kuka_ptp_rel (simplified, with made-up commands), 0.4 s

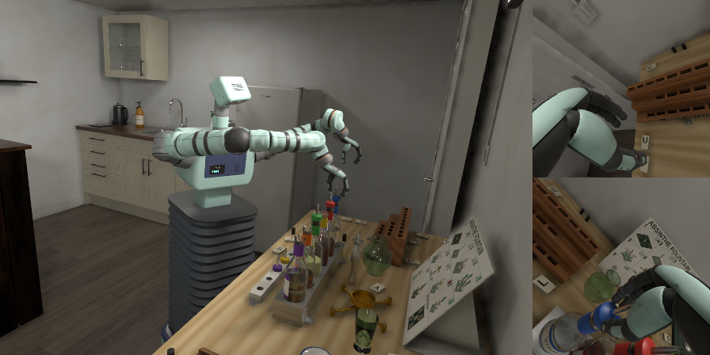R joints 116 0 -79 57 -125 76 -144, 472 256 1084, 0 0 -100, 87 50 0, 23, tips 13 22 105, 18 57 105, 3 58 106. L joints -31 100 61 124 131 -142 149, 328 479 1161, 0 0 -100, -37 -93 0, 44, tips 13 -11 105, 18 -68 105, 3 -68 106. Torso joints 267. Base. Camera 1314 -672 1448, -79 57 -25, 57 82 6

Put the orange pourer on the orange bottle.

R: PTP_REL {A1 0.55, A2 0.71, A3 0.16, A4 1.18, A5 0.09, A6 0.48, A7 0.42}
R: GRIP(31.1)
R: SET_thumb({thumb_x -0.3, thumb_y 4.0, thumb_z -0.9})
R: SET_index({index_x -0.5, index_y -1.9, index_z -0.1})
R: SET_middle({middle_x 0.0, middle_y -8.8, middle_z -3.3})
L: PTP_REL {A1 -0.23, A2 -0.02, A3 0.43, A4 0.43, A5 0.53, A6 -0.51, A7 0.73}
L: GRIP(44.8)
